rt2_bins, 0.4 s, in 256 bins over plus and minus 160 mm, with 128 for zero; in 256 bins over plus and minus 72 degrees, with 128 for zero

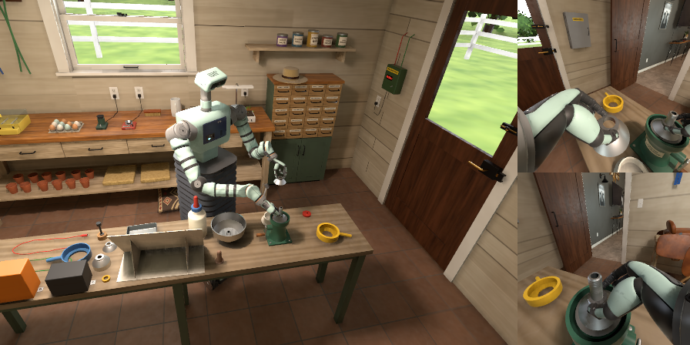R 627 -33 182, 39 63 -67, 86 -52 1, 20, tips 13 17 104, 13 61 105, 5 38 52. L 501 123 291, 42 -52 -75, -78 -62 0, 15, tips 12 -20 104, 12 -58 105, 5 -37 53. Base. Camera 1333 -1122 1274, -53 66 -54, 76 65 5

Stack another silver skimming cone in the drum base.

0 126 123 198 128 128 122 161 128 123 128 128 133 128 128 128 133 146 107 128 128 128 128 254 128 128 128 128 128 128 128 128 128 128 128 128
